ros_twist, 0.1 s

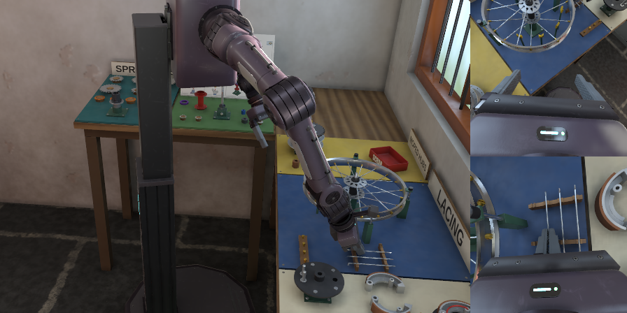R 419 -449 24, 53 4 -85, -27 -94 -21, 2. L 283 -49 176, 34 -56 -76, -86 -52 0, 110. Base. Camera -196 -1453 952, 21 84 -50, 98 -22 4

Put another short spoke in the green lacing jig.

right_twist: {linear: {x: 0.000, y: 0.000, z: 0.000}, angular: {x: 0.00, y: 0.00, z: 0.00}}
right_gripper: {position: 0.000}
left_twist: {linear: {x: 0.000, y: 0.000, z: 0.000}, angular: {x: 0.00, y: 0.00, z: 0.00}}
left_gripper: {position: 0.110}
cmd_vel: {linear: {x: 0.000, y: 0.000}, angular: {z: 0.00}}
